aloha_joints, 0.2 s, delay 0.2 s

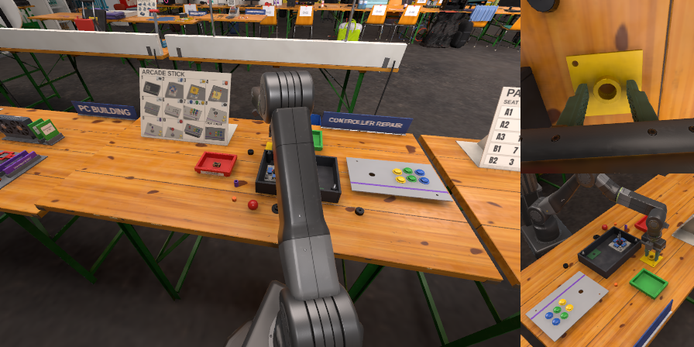R joints -35 57 47 0 76 -71, 647 333 20, 0 0 -100, 96 28 0, 46. Torso joints 380. Base. Camera -93 39 569, 67 33 -67, 45 -90 0
[-0.613, 0.987, 0.824, -0.003, 1.327, -1.243, 0.42, 0.380, 0.000, 0.000, 0.000]

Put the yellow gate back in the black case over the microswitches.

[-0.613, 0.989, 0.821, -0.003, 1.330, -1.243, 0.21, 0.380, 0.000, 0.000, 0.000]
